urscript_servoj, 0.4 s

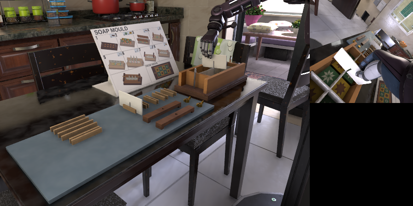R joints 84 127 -112 96 136 -59 -91, 156 -497 899, 1 6 -100, 80 60 4, 0, tips 12 32 104, 17 46 106, 3 44 105, -10 42 102, -23 41 92. Torso joints 672. Base. Camera 719 471 1166, -27 -87 -42, -96 30 -1
servoj([1.4737, 2.2236, -1.9502, 1.6755, 2.3664, -1.0262, -1.5930])
rq_move(254)
set_thumb([0.012, 0.032, 0.104])
set_index([0.017, 0.046, 0.106])
set_middle([0.003, 0.044, 0.105])
set_ring([-0.010, 0.042, 0.102])
set_little([-0.023, 0.041, 0.092])
set_torso([0.672])
set_base([0.000, 0.000, 0.0000])

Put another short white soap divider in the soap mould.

servoj([1.4864, 2.2471, -1.9588, 1.7050, 2.3416, -0.9975, -1.6304])
rq_move(255)
set_thumb([0.012, 0.038, 0.102])
set_index([0.017, 0.041, 0.104])
set_middle([0.003, 0.041, 0.104])
set_base([0.000, 0.000, 0.0001])
